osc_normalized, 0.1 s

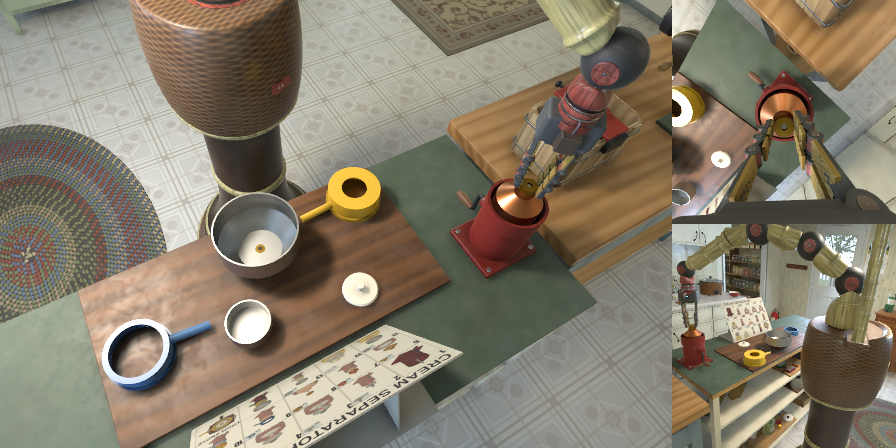R 812 69 236, -1 0 -100, 93 38 -1, 31. Base. Camera 847 -585 907, -32 42 -85, 76 64 3

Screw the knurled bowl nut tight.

[0.000, 0.000, 0.000, 0.001, -0.001, -0.295, 0.99, 0.000, 0.000, 0.000]
